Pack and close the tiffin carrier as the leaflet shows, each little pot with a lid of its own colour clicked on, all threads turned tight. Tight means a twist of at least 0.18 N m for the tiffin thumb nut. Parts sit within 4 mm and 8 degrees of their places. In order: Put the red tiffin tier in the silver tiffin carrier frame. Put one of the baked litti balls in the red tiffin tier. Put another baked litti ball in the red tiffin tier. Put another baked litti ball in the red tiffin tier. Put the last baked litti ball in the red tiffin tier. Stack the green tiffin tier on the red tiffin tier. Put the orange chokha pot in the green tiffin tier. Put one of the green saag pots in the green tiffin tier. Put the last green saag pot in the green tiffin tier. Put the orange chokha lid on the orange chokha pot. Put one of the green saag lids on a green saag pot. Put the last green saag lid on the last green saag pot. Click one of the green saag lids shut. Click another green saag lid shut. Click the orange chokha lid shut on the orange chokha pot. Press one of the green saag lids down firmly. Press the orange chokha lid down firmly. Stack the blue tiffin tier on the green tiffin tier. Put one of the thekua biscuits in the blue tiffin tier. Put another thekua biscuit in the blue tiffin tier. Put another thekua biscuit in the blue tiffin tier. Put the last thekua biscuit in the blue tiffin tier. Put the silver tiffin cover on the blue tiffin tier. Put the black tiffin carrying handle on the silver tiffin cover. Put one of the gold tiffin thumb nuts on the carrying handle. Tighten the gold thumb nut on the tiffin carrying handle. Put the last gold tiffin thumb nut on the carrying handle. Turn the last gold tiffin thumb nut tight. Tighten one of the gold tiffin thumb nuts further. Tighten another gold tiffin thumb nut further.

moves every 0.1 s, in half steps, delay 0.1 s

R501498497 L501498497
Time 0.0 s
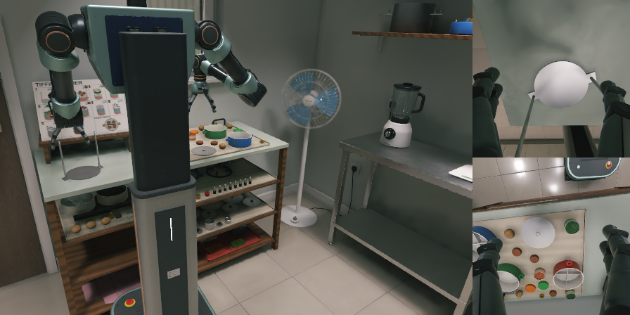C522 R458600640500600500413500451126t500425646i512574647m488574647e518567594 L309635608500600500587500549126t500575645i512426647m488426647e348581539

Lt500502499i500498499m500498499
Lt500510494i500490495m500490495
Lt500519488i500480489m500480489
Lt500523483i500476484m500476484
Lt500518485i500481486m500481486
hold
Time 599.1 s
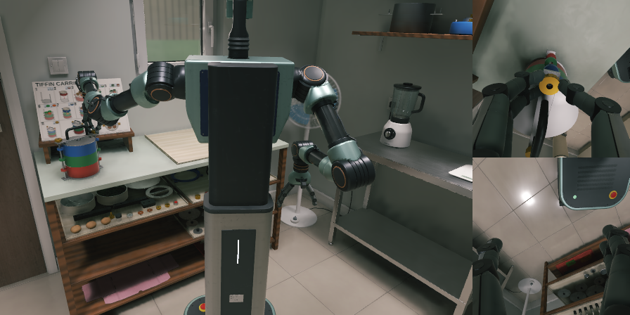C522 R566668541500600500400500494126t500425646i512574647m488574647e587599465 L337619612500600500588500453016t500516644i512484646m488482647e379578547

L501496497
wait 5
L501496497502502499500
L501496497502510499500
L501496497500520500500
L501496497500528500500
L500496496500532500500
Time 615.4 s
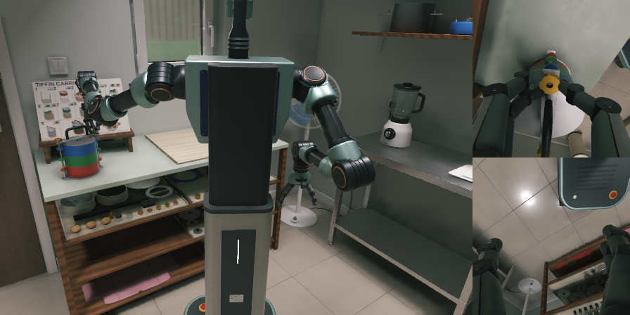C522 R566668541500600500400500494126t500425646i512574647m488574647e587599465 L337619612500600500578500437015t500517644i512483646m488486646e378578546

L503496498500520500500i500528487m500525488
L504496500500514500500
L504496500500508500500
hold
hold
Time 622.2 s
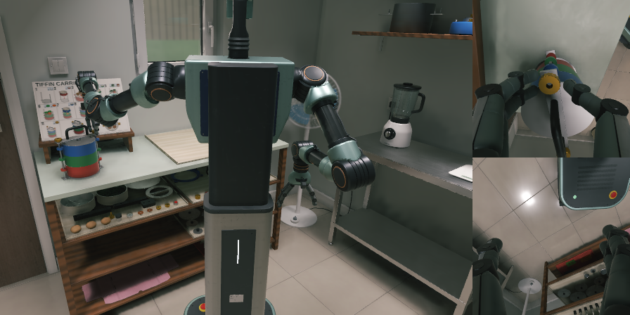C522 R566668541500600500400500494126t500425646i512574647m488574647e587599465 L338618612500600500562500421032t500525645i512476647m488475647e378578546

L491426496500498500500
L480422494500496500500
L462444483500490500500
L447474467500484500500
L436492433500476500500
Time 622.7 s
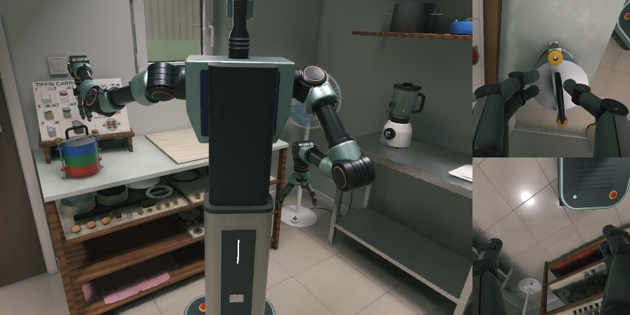C522 R566668541500600500400500494126t500425646i512574647m488574647e587599465 L331602609500600500566500425031t500525645i512477646m488476647e376570549

L435500404500470500500
L441504391500468500500
L447508394500468500500
L462512422500476500500
L474514450500484500500
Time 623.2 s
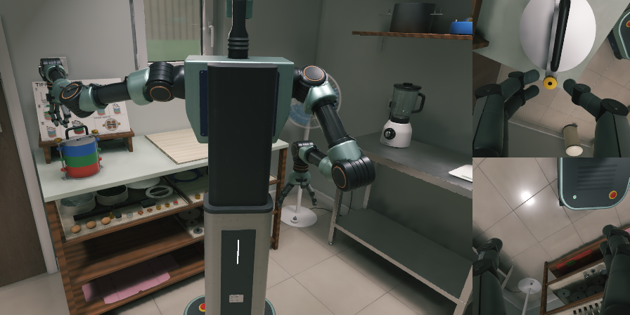C522 R566668541500600500400500494126t500425646i512574647m488574647e587599465 L314604584500600500584500446031t500525645i512477646m488476647e366564528

L488508477
L498502492
hold
hold
L502524499
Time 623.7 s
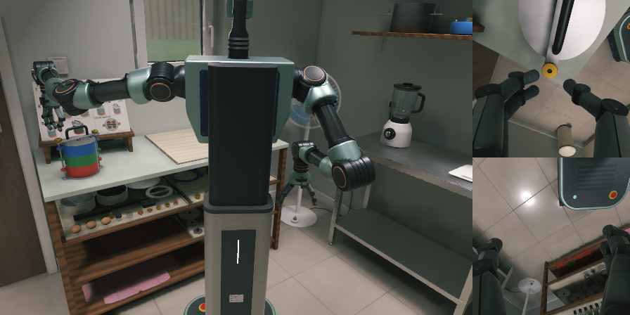C522 R566668541500600500400500494126t500425646i512574647m488574647e587599465 L311606580500600500587500450031t500525645i512477646m488476647e364561522

L503552501t500497500i500502500m500503500
L503556501t500501500i500499500m500501500
L500546500t500496499i500503499m500503499
L502526499501500502500t500501500i500499500m500499500
hold
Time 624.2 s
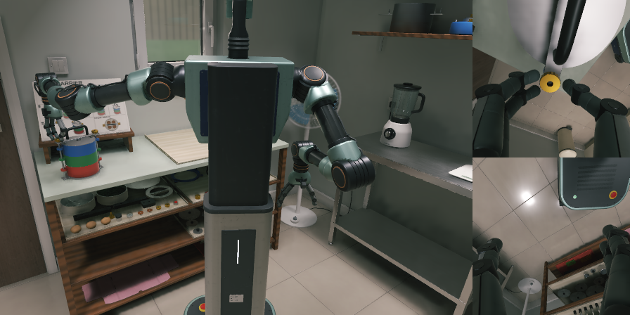C522 R566668541500600500400500494126t500425646i512574647m488574647e587599465 L311619580500600500587500450027t500522644i512478646m488478646e365565521

Lt500502501i500499501
Lt500501501
L502498499t500497500i500503500m500504500
L503498501t500495500i500505500
Lt500495500m500505500
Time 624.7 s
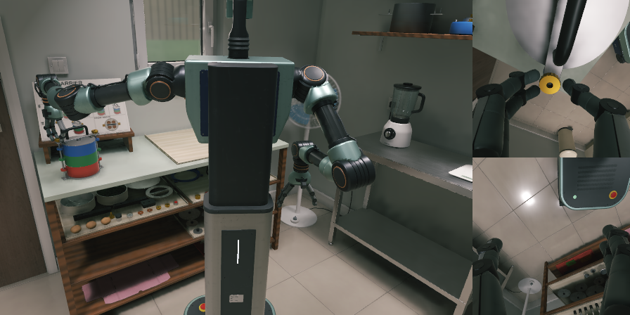C522 R566668541500600500400500494126t500425646i512574647m488574647e587599465 L311619580500600500587500450027t500523645i512478646m488479646e365565521

Lt500496500i500504500m500505500
Lt500496500i500505500m500505500
Lt500501500m500499500
Lt500494498i500504499m500505498
Lt500480491i500514494m500516494
Lt500474487i500519491m500521491
Lm500520492
L503496498500502500500i500518492m500520492
L503496498500510500500
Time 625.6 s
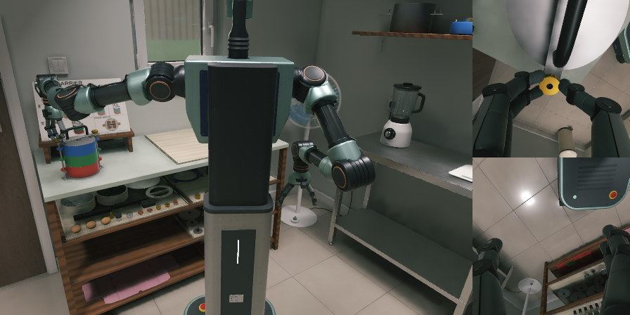C522 R566668541500600500400500494126t500425646i512574647m488574647e587599465 L311619580500600500587500450016t500517645i512484646m488483646e365565521

L502496499500522500500
L502496499500530500500
L503496498500532500500t500473486i500521491m500522490
L501496497500528500500t500470484i500523490m500525489
L502496499500522500500t500467481i500525488m500527487
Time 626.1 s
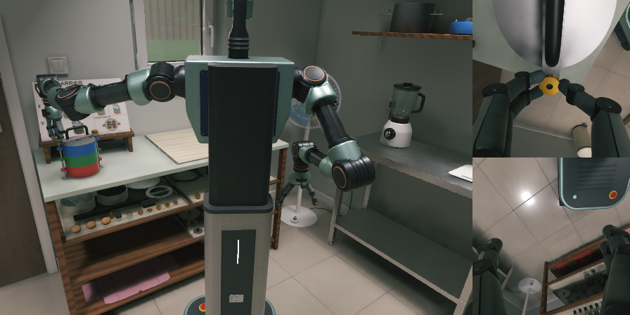C522 R566668541500600500400500494126t500425646i512574647m488574647e587599465 L312619580500600500575500434016t500517644i512484646m488484646e365565521

L502496499500516500500
L504496500500510500500
L504496500500506500500i500527488m500525488
hold
hold
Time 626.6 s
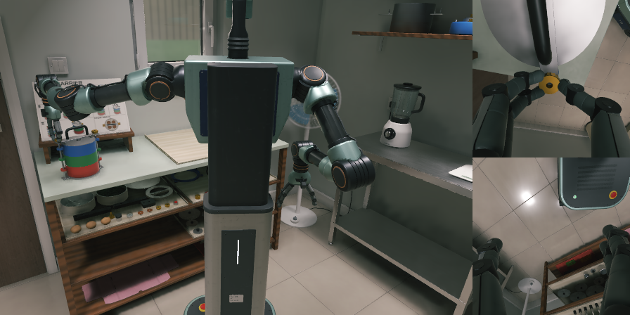C522 R566668541500600500400500494126t500425646i512574647m488574647e587599465 L311619580500600500566500425015t500517644i512484646m488485646e365565521

Lt500475487i500521491m500519492
Lt500491497i500508498m500507498
Lt500501500i500499500m500499500
Lt500502500i500498500m500498500
Lt500503500i500497500m500497500
Lt500503500i500496500m500497500
Lt500505500i500495500m500494500
Lm500494499
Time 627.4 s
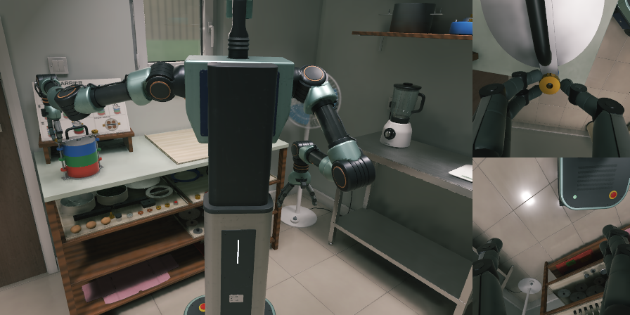C522 R566668541500600500400500494126t500425646i512574647m488574647e587599465 L311618580500600500566500425024t500521645i512480647m488481647e365565521

Li500498500m500496500
Lm500499500
hold
hold
L502496499500468500500t500499500i500502500m500501500
L502494499500442500500t500495499i500505499m500504499
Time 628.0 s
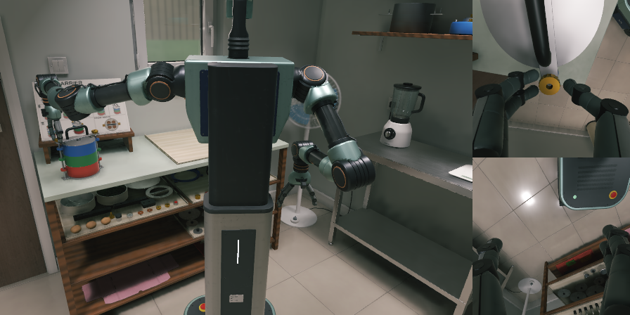C522 R566668541500600500400500494126t500425646i512574647m488574647e587599465 L311618580500600500568500427032t500525645i512476647m488476646e365565522

L502496499500456500500t500499500i500502500m500501500
L502498499501484502500i500499500
Lt500502501
hold
Lt500497500i500504500m500503500
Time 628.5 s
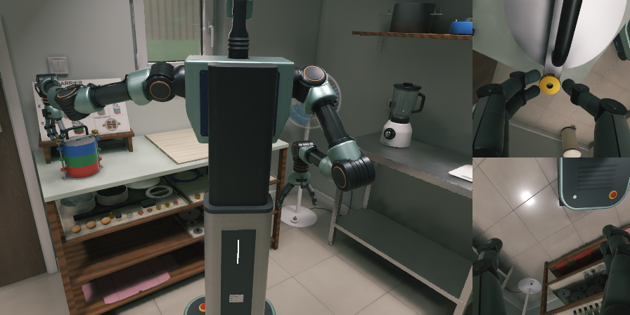C522 R566668541500600500400500494126t500425646i512574647m488574647e587599465 L311618580500600500585500447029t500523645i512478646m488478646e365565521

Lt500495500m500504500
Li500505500m500504500
Lt500496500i500505500m500504500
Lt500495500i500505500m500504500
Lt500501500i500499500m500501500
Lt500487495i500510496m500509497
Lt500474487i500520491m500519492
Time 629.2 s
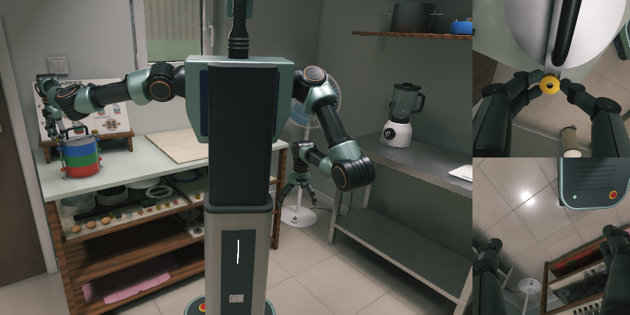C522 R566668541500600500400500494126t500425646i512574647m488574647e587599465 L311618580500600500585501447021t500519646i512482647m488482647e365565521

Lt500466479i500528486m500527487
Lt500467480i500527487
Li500527487
Lt500468481m500527487
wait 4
L502496499500502500500
L502496499500508500500
L502496499500516500500
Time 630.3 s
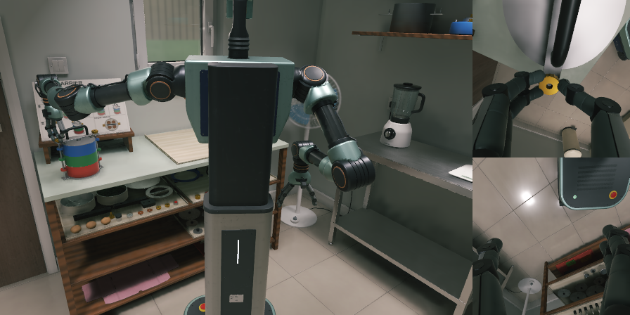C522 R566668541500600500400500494126t500425646i512574647m488574647e587599465 L311619580500600500584500446016t500516644i512484646m488483646e365565521

L502496499500522500500
L501496497500524500500
L501496497500522500500
L502496499500518500500
L503496498500514500500
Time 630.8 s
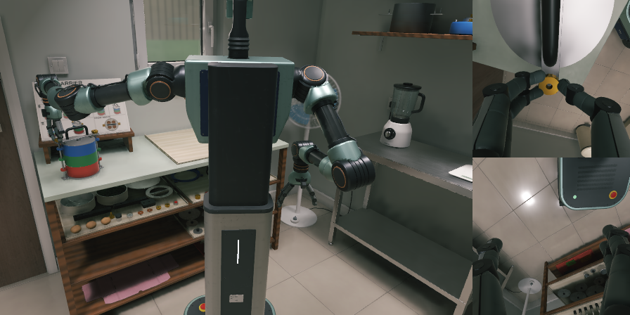C522 R566668541500600500400500494126t500425646i512574647m488574647e587599465 L311619580500600500574500433015t500516644i512485646m488483646e365565521

L503496498500510500500
hold
hold
hold
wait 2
L506494499
